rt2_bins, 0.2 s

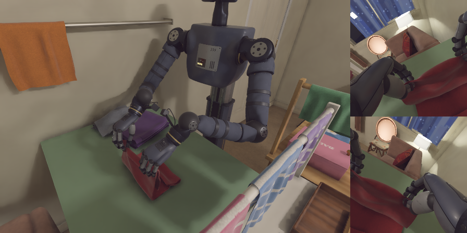R 605 -54 939, 23 18 -96, 97 -12 21, 2, tips 16 40 123, 21 58 126, 4 57 125, -13 53 122, -28 54 109. L 622 98 939, 18 -23 -96, -97 11 -21, 1, tips 16 -39 123, 21 -56 125, 5 -55 125, -12 -52 121, -28 -53 110. Base. Camera 918 458 1441, -66 -54 -53, -64 76 3

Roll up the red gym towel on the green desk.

0 113 130 142 128 130 128 255 128 128 128 128 128 128 128 128 128 128 128 128 128 127 128 113 130 142 128 130 129 255 128 128 128 128 128 128 128 128 128 128 128 128 128 128 128 128 128 128
